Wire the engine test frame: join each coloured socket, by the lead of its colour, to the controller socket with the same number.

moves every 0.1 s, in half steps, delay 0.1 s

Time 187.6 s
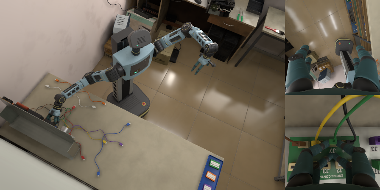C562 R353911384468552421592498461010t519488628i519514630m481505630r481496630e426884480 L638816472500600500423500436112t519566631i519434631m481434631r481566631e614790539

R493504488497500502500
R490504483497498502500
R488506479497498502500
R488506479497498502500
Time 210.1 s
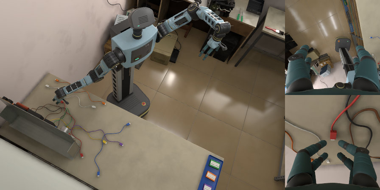C562 R358917445466590526439500421028t519478630i519522631m481521631r481479630e441853467 L638771472500600500423500436112t519566631i519434631m481434631r481566631e614745539

R521452481534514540500
R520458482533514539500
R516468484528512533500
R512476489521508525500
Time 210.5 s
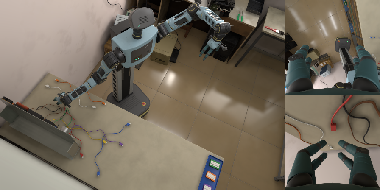C562 R362908442451574546433501426029t519478631i519522631m481522631r481478631e447856465 L638771472500600500423500436112t519566631i519434631m481434631r481566631e614745539

R506486494512504514500
R502494499506502506500
R500498500
hold
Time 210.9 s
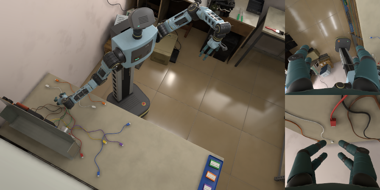C562 R363906441446566552431500428029t519478631i519522631m481522631r481478631e448857464 L638771472500600500423500436112t519566631i519434631m481434631r481566631e614745539

hold
R498516504501498502500
R494532506
R492556509504496502500
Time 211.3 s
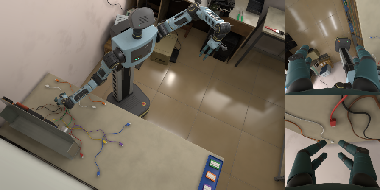C562 R363907441446565552431500428029t519478631i519522631m481522631r481478631e448856463 L638771472500600500423500436112t519566631i519434631m481434631r481566631e614745539

R489568509504496502500
R490572510504494502500
R488564511502496503500t500505500i500496500m500495500r500504500
R490552510
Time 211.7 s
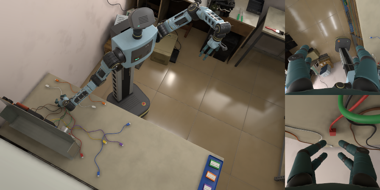C562 R361918442443563553432501426028t519478631i519522631m481522631r481478631e446856461 L638771472500600500423500436112t519566631i519434631m481434631r481566631e614745539

R491540508t500505500i500496500r500504500
R494524506t500505500i500496500m500495500r500504500
Rt500505500i500496500m500495500r500504500
Rt500505500i500496500r500504500
